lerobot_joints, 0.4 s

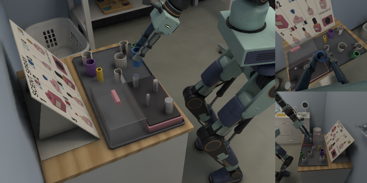R joints -31 6 -8 141 -100 12 -62, 466 115 160, 60 1 -80, 2 -100 0, 34. Torso joints 332. Camera 560 975 803, -7 -72 -69, -99 13 -3
{"j1.pos": -30.7, "j2.pos": 6.3, "j3.pos": -8.3, "j4.pos": 141.1, "j5.pos": -100.1, "j6.pos": 12.1, "j7.pos": -61.6, "grip.pos": 25, "t1.pos": 332.0}

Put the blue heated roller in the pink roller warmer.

{"j1.pos": -32.5, "j2.pos": 9.3, "j3.pos": -6.2, "j4.pos": 138.1, "j5.pos": -100.5, "j6.pos": 11.4, "j7.pos": -62.2, "grip.pos": 20, "t1.pos": 332.1}
